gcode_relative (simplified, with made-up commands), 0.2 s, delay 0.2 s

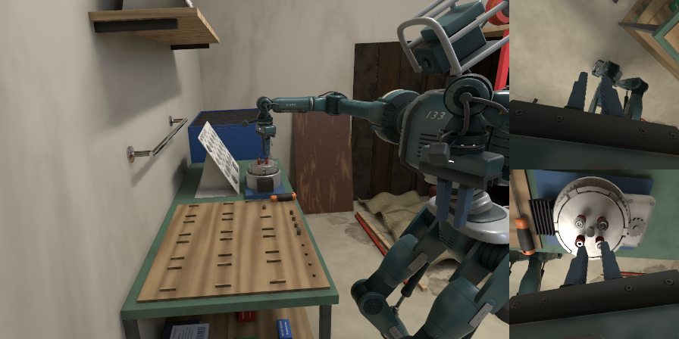R 453 -554 166, 0 1 -100, 19 -98 -1, 21. L 298 361 266, -1 0 -100, 30 -95 -1, 21. Base. Camera 703 823 536, -13 -94 -30, -99 16 -5

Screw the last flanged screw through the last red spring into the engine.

T1 G91 G1 X-0.8 Y30.2 Z0.1 A0.1 B0.1 C23.2 S32.4
